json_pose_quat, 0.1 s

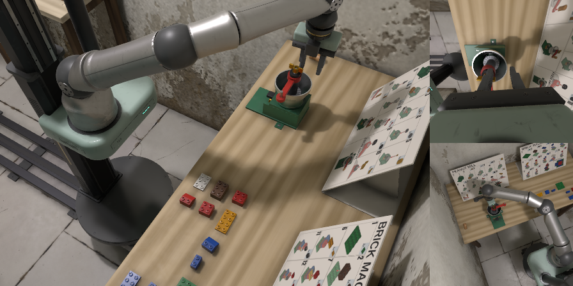R 580 336 978, 0 1 -100, 100 8 0, 37. Camera 787 -477 1765, -32 48 -82, 86 51 -3
{"arm": {"position": [0.580, 0.336, 0.978], "rotation": [0.002, -0.678, -0.735, -0.002], "gripper": 0.037}}

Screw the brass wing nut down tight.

{"arm": {"position": [0.584, 0.314, 0.978], "rotation": [0.001, -0.664, -0.748, -0.001]}}
